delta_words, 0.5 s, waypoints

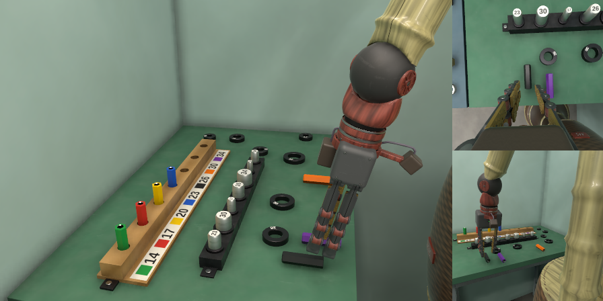R 148 403 564, -21 98 5, 25 0 97, 35. Camera 1268, -1 40 92, 100 3 0

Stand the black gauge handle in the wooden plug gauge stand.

R left 7 down 40 away 4 tipaway 0 close 21
